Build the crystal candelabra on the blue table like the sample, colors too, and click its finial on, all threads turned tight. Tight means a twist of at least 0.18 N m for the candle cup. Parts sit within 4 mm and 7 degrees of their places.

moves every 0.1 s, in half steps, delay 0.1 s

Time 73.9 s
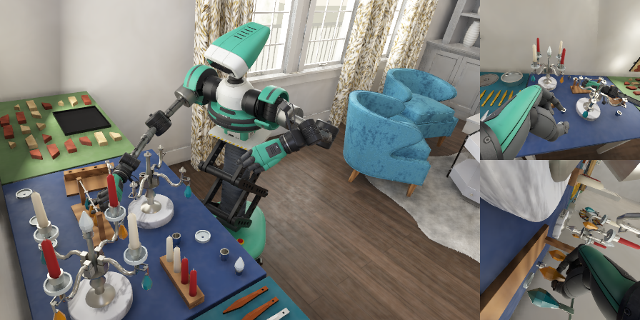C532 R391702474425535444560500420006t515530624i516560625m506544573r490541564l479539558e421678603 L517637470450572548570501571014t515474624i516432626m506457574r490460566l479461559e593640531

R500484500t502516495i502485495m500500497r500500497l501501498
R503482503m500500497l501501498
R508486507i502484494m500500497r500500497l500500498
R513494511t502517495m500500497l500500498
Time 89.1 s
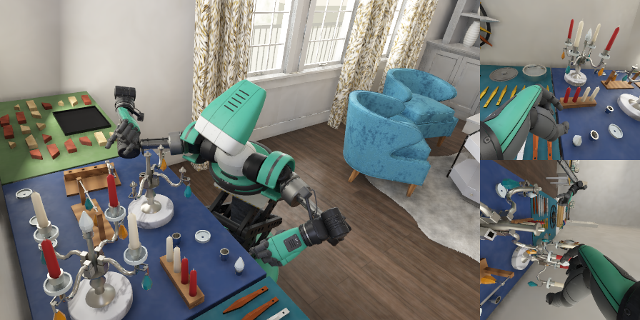C532 R412646482461561431582489443047t515504624i515589625m507544574r490540566l478539560e396689566 L530672414450572549571501571014t515474624i516432626m506457574r490460566l479461559e599695463

R433560444522544474500
R432560446522544474500
R434562447520544473500
R433562449518546472500
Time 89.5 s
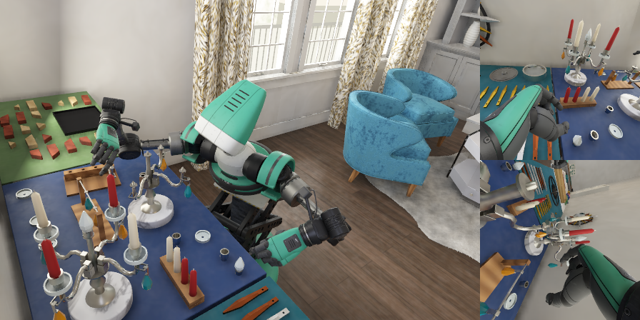C532 R399659472456578455559487420047t515504624i515589625m507544574r490540566l478539560e398689562 L529672414450572549571501571014t515474624i516432626m506457574r490460566l479461559e599695463

R434566451516546472500
R434566453516546472500
R436570454514546471500
R438570455512546472500
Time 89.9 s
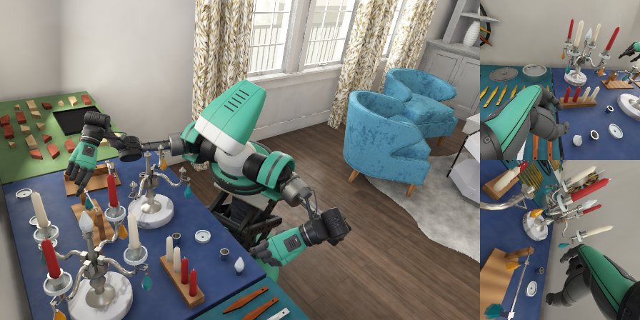C532 R386673463463590479529490405047t515504624i515589625m507544574r490540566l478539560e400688555 L529672414450572549571501571014t515474624i516432626m506457574r490460566l479461559e599695463

R439574457509548474500
R439574462507548475500
R441578464504550476500
R444578466502550475500
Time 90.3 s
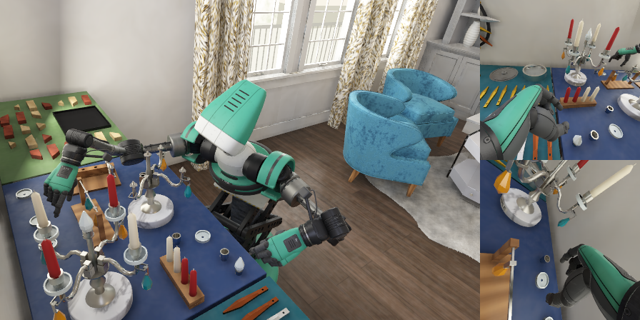C532 R374688456477597497495495400047t515504624i515589625m507544574r490540566l478539560e404688548 L529672414450572549571501571014t515474624i516432626m506457574r490460566l479461559e599695463

R448580467500550477500
R452578473497548480500
R459574477495544483500
R474560484494536487500
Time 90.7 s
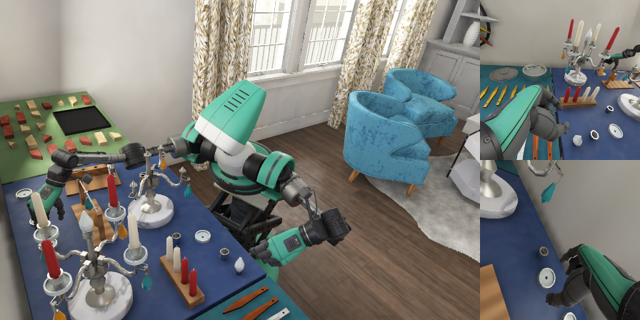C532 R364704450493600503462500408047t515504624i515589625m507544574r490540566l478539560e409688541 L530672414450572549571501571014t515474624i516432626m506457574r490460566l479461559e599695463

R486542491494524492500
R492520497497514497500
R498506499
hold
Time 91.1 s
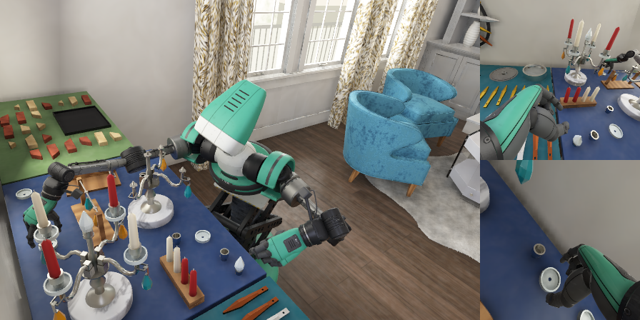C532 R360713448500600500445500416047t515504624i515589625m507544574r490540566l478539560e410690539 L529672414450572549571501571014t515474624i516432626m506457574r490460566l479461559e599695463

hold
hold
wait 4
R502510501500498500500
R501522503
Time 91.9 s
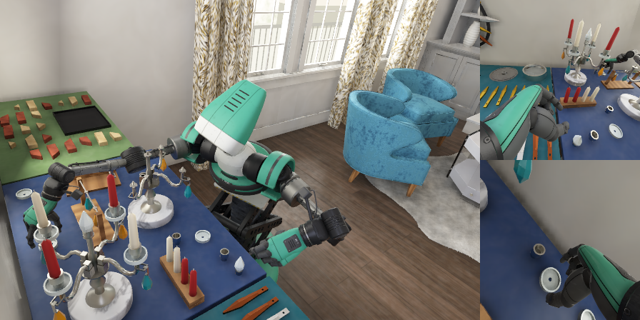C532 R360713447500600500445500417047t515504624i515589625m507544574r490540566l478539560e410690539 L529672414450572549571501571014t515474624i516432626m506457574r490460566l479461559e599695463

R499530504e494514511
R499528502e495510509
R502520501
R502516501
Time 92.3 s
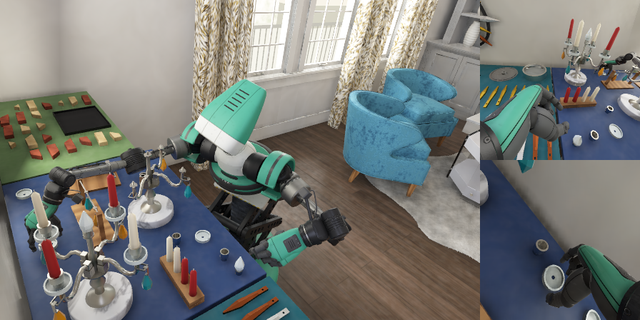C532 R360718448500600500445500416047t515504624i515589625m507544574r490540566l478539560e409692541 L529672414450572549571501571014t515474624i516432626m506457574r490460566l479461559e600695463

hold
R498504499
hold
hold
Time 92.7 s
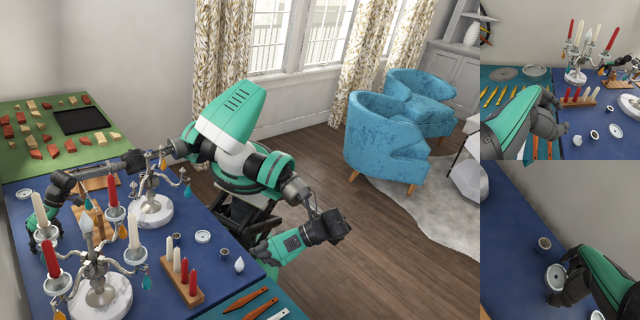C532 R360720448500600500445500416047t515504624i515589625m507544574r490540566l478539560e409694541 L529672414450572549571501571014t515474624i516432626m506457574r490460566l479461559e600695463

hold
Rt500506500i500494500
hold
R501498503t500505500i500494500
Rt500504500i500495500
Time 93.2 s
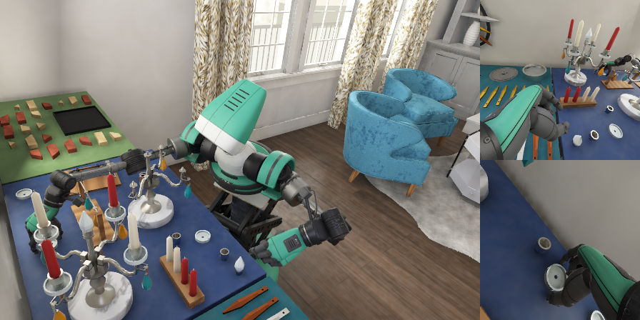C532 R360720448500600500445500416041t515508624i515585625m507544574r490540566l478539560e409694541 L529672414450572549571501571014t515474624i516432626m506457574r490460566l479461559e600695463

Rt500504500i500495500
Rt500504500i500495500
Rt500503500i500499500
Rt501505500i501494500l501500499
Rt501511499i501488499m500500497r500500497l501500497
Rt501517498i502482497
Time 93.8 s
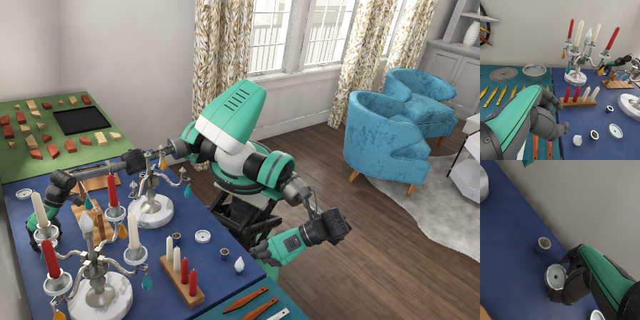C532 R360720448500600500445500416034t515512624i515580625m507544574r490540566l478539560e409694541 L529672414450572549571501571014t515474624i516432626m506457574r490460566l479461559e600695463

R500494500m500500497r500500497l501500497
R500482500t501519497i502482497m500500497r500500497l501501497
R502466501499498497500m500500497
R507454505499492497500m500500497r500500497l500500498
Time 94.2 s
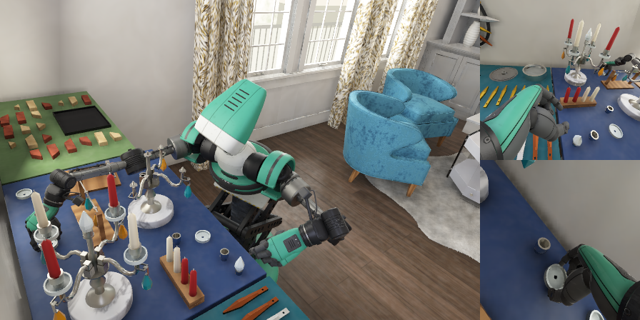C532 R360719448500600500445500416033t515513624i515578625m507544570r490540562l479539556e409693541 L529672414450572549571501571014t515474624i516432626m506457574r490460566l479461559e600695463

R516440508495486496500m500500497r500501497l500500498
R530424513493480495500
R540410518493476495500m500500497r500501498l500501498
R551400522493472495500
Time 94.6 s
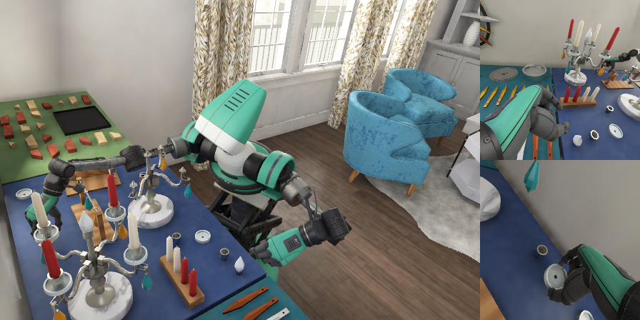C532 R363708449503600498452499412032t515514624i515578625m507544566r490541559l479540553e408690542 L529672414450572549571501571014t515474624i516432626m506457574r490460566l479461559e600695463

R560398523494472494500m500501498r500501498
R562398524494472494500
R565400525495474496500m500501499r500501499l500501499
R570404525498474499500
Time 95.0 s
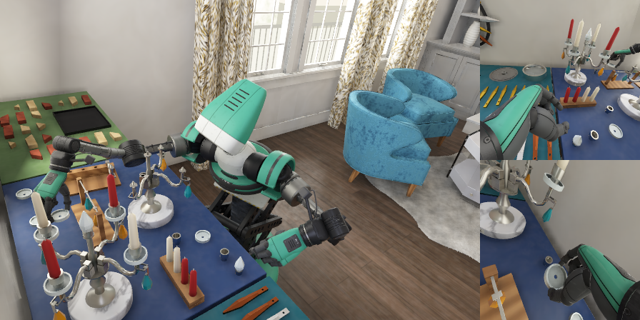C532 R374688453507600494470496405033t515514624i516578625m507545564r490542557l478541552e407685544 L529672414450572549571501571014t515474624i516432626m506457574r490460566l479461559e600695463

R574406524500476500500
R579410523502476501500e510456497
R585416524503478503500
R591424524505478504500
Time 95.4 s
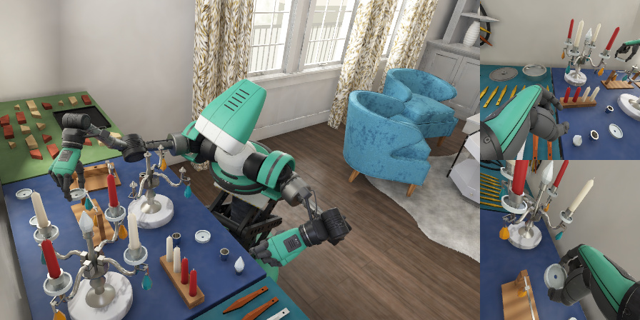C532 R389670458507600494486495401033t515514624i516578625m507545563r490542556l478541551e408678544 L529672414450572549571501571014t515474624i516432626m506457574r490460566l479461559e600695463

R598436522505480504500
R607450521507480505500
R608468519509482505500e515480488
R603484515511482506500e508478501
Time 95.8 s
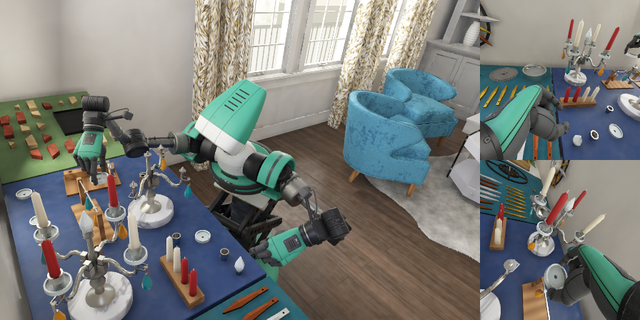C532 R408657463504600498500498400033t515514624i516578625m507545563r490542556l478541551e411672541 L529672414450572549571501571014t515474624i516432626m506457574r490460566l479461559e600695463

R585502511509486505500e499480510
R566512506e493488513
R545516503502498501500e492496512
R533514503
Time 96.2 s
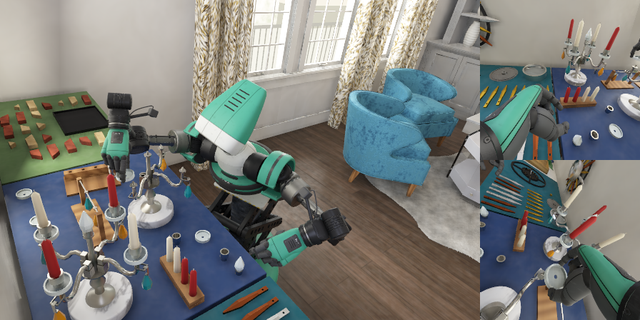C532 R426656465500600504510504401033t515514624i516578625m507545563r490542556l478541551e411668542 L530672414450572549571501571014t515474624i516432626m506457574r490460566l479461559e599695463

R520510503501498498500
R508506501
hold
hold
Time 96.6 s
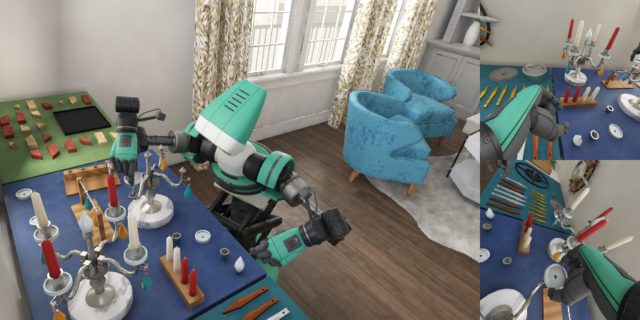C532 R430658466501600505511504401033t515514624i516578625m507545563r490542556l478541551e411669543 L530672414450572549571501571014t515474624i516432626m506457574r490460566l479461559e599695463

hold
hold
R497502501498500499500
R497506501
R499510502
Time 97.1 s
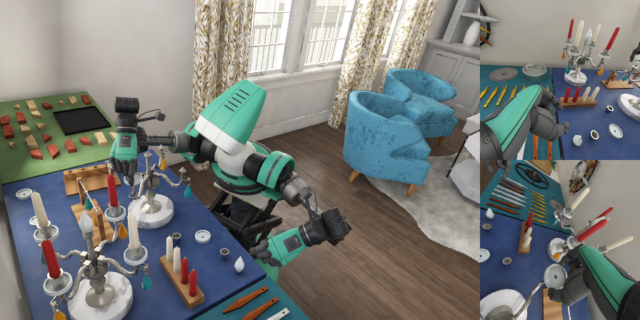C532 R430659465501600504511504401033t515514624i516578625m507545563r490542556l478541551e410669543 L530672414450572549571501571014t515474624i516432626m506457574r490460566l479461559e599695463

R500510500
R502510501
R501510503
R501510503
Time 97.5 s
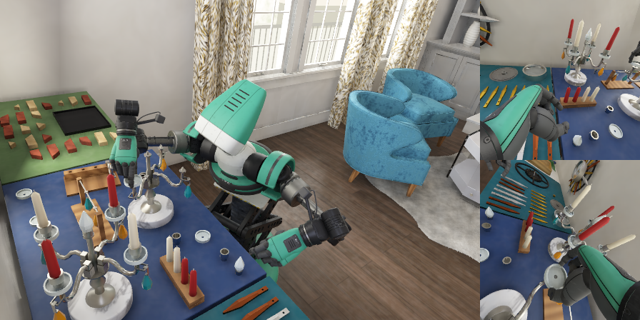C532 R430661466501600504511504401033t515514624i516578625m507545563r490542556l478541551e409671543 L529672414450572549571501571014t515474624i516432626m506457574r490460566l479461559e599695463

R499510502
R500510500
R500508500
R500504500
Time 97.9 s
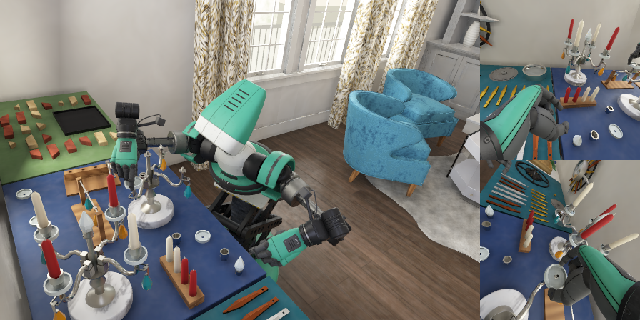C532 R430663466501600504511504401033t515514624i516578625m507545563r490542556l478541551e408673544 L529672414450572549571501571014t515474624i516432626m506457574r490460566l479461559e599695463

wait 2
Rt501513498i501486498
Rt500505500i500495500
Rt500499500i500501500
Rt500499500i500501500
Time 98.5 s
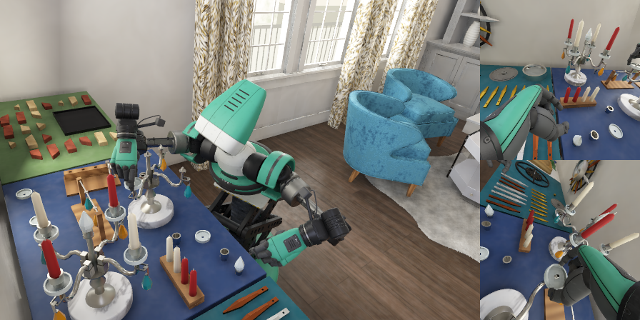C532 R430664466501600504511504401034t515513624i515578625m507545563r490542556l478541551e408673544 L529672414450572549571501571014t515474624i516432626m506457574r490460566l479461559e599695463

Rt500498500i500502500
Rt500498500i500502500
Rt500495500i500506500m500499502r500499501l500499501
Rt500493500i500508500m500499505r500499504l501498503
Rm500498507l501498505
Rm500499507r500499507
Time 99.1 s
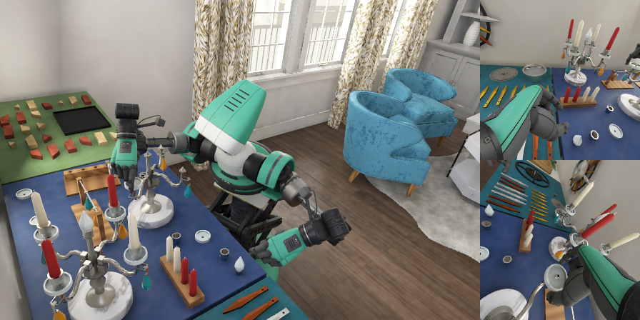C532 R430663466501600504511504401045t515506624i515587626m507544567r490541559l479540553e408673544 L529672414450572549571501571014t515474624i516432626m506457574r490460566l479461559e599695463

R499498502t500499500m500500506
R499490502r500499504l500500502
R500480500
R502474501r500500501l500500502
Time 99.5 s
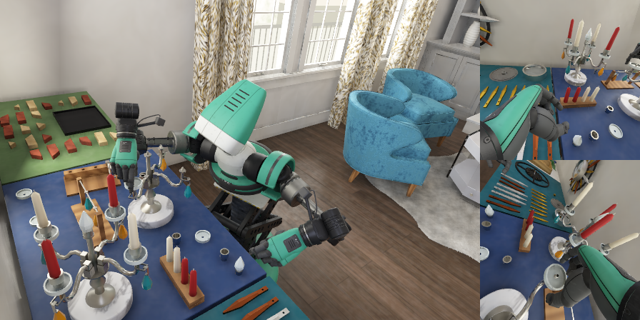C532 R430662466501600504511504401047t515504624i515589626m507543574r490540565l479539557e408673544 L529672414450572549571501571014t515474624i516432626m506457574r490460566l479461559e599695463

R502474501
R500474500l500500502
R496476501499502502500
R478486507498508499500
